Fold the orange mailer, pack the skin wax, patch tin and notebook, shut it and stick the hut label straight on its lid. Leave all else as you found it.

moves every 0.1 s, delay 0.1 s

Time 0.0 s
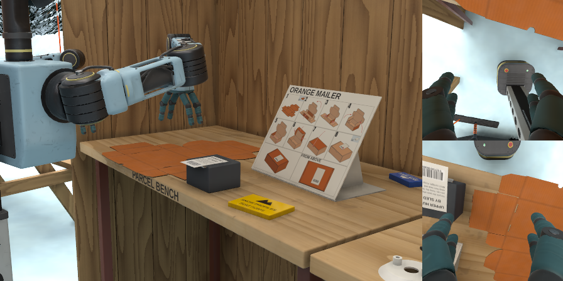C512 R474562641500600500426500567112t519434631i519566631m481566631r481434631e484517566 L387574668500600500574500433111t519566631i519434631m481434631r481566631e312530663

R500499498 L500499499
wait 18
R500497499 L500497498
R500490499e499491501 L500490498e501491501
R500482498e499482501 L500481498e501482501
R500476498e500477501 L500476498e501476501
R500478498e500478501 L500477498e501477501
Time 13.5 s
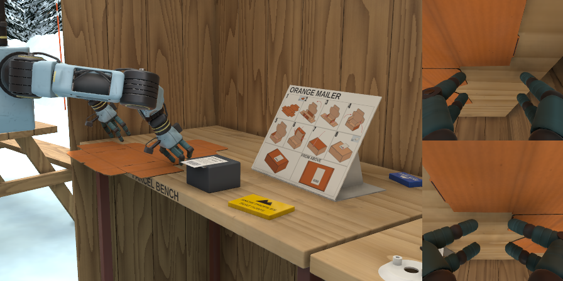C512 R474601663544585530443500582036t519474610i519527611m481525609r481475610e453533573 L404596762543585530444500583080t519549632i519452631m481452631r481548631e306533737

R434486502483467491500i500498498e501486516 L519485441489500516500e544495503
R422495503480460490500e500487525 L521494432488500519500i500499500e553497501
R416500504478457489500e498486536 L523499429487500520500
R412502505478455489500e496487543 L522502428487500520500
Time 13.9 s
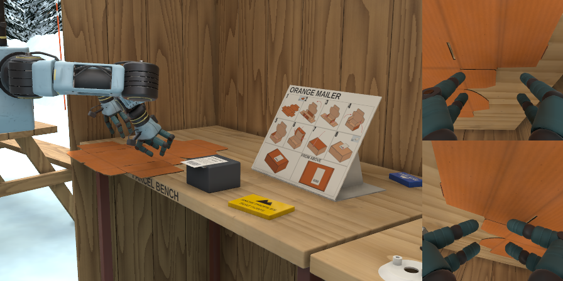C512 R453596664541586530419520555034t519475609i519525610m481525609r481475610e453528576 L410592743528594519443500582081t518549631i519451631m481452631r481548631e316531738

R411502504477455489500 L522502428487500520500
R411502504477455489500 L520505431487500519500
R412502504477455489500 L516515445490500515500
R414504504478456489500 L511528463493500510500
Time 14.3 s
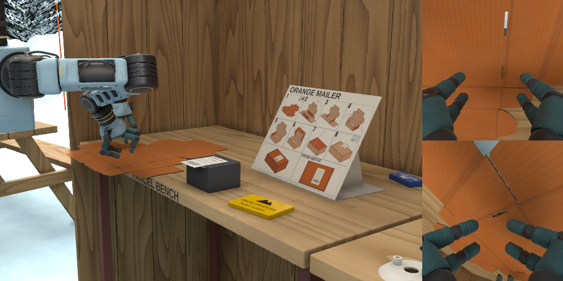C512 R425596666538588528408539502034t519475609i519525609m481525609r481475610e451524592 L417593720506600505443500582081t518549631i519451631m481452631r481548631e336531735

R423512503481460489500 L505534481
R436521503485467490500 L501531492
R461531504491479492500 L499520497
R486534505497489494500 L499510498
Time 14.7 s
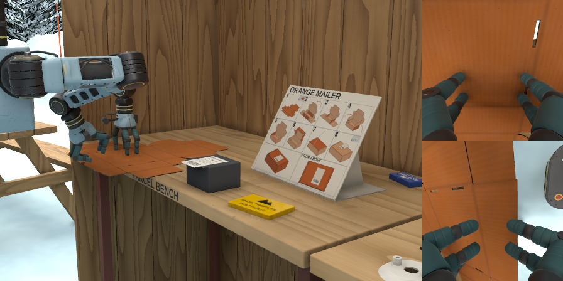C512 R400601667538589526423546455034t519475609i519525609m481525609r481475610e441524613 L419602714500600500443500582081t518549631i519452631m481452631r481548631e345536731

R507524508
R518506511 Lm500499500
R517483511
R515467510 Lt501499501
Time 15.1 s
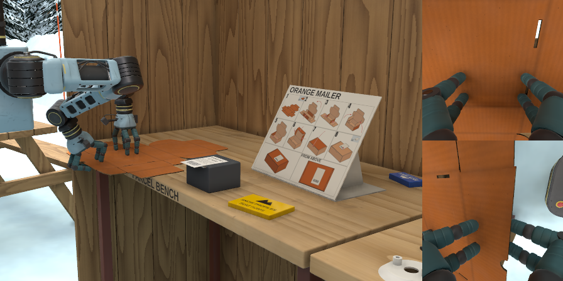C512 R401607670540588527428548450034t519475609i519525610m481525610r481475610e437528618 L419602713501600500443500582081t518550631i519452631m481453631r481549631e345536731

R518457512499501502500 Lm500498501
R526456517496501506500 Lt501498501
R535466523491501513500 Li500498501m500497501
R541481527486500521500i500498499m500498499 Lm500497500
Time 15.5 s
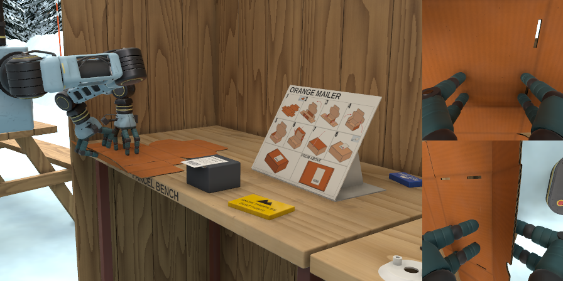C512 R407595674537589525426545449035t519475609i519526611m481526611r481475610e440521614 L419602713501600500443500582081t518550631i519452631m481453631r481549631e345536731

R540497527484500525500i500498498m500498498
R536509524484500526500i500497498m500497498 Lt501498501m500496500
R528516518486500524500
R520518513488500520500i500497497m500497497e493520510
